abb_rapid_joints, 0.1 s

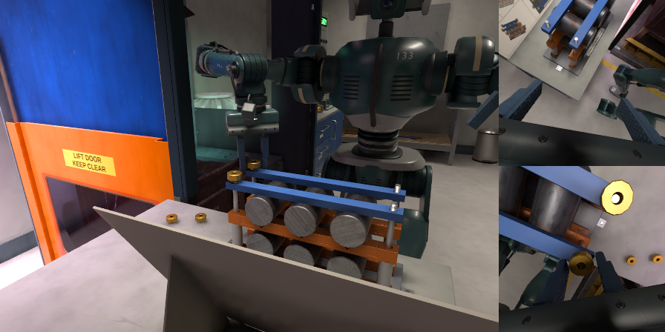R joints 103 47 -103 103 99 -85 17, 457 -208 202, -1 1 -100, 61 -79 -2, 40. L joints 59 72 -35 122 109 -85 -22, 384 227 304, 17 -53 -83, -95 -31 0, 110. Torso joints 328. Base. Camera 1044 106 417, -83 -46 -31, -48 88 -2
T_ROB_R: MoveAbsJ [103.5,47.2,-102.6,103.3,99.1,-85.1,16.7], vmax, fine, tool0;
T_ROB_R: g_MoveTo 39.9;
T_ROB_L: MoveAbsJ [59.3,71.7,-35.1,122.0,109.1,-85.5,-22.0], vmax, fine, tool0;
T_ROB_L: g_MoveTo 110.0;
Set_torso [328.4];
Set_base [0.0,0.0,0.0];

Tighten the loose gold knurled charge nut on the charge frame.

T_ROB_R: MoveAbsJ [101.9,47.6,-100.5,103.5,98.0,-86.2,-8.8], vmax, fine, tool0;
T_ROB_R: g_MoveTo 0.0;
Set_base [-0.1,0.1,0.0];
